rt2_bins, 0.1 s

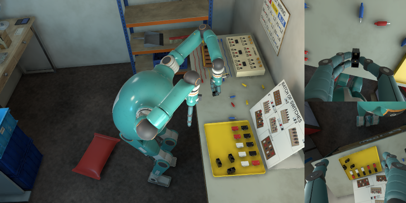R 320 -190 1153, 0 0 -100, 0 100 0, 126, tips 0 -75 146, 12 74 147, -12 74 147. L 400 209 907, 0 -1 -100, 49 -87 1, 15, tips 0 17 145, 12 -15 147, -12 -16 147. Base. Camera 484 -1022 2188, -28 62 -74, 95 28 -12

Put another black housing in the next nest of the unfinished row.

0 128 128 128 128 128 128 0 128 128 128 128 128 128 128 128 128 123 149 128 128 127 155 255 128 129 128 128 128 128 128 128 128 128 128 128
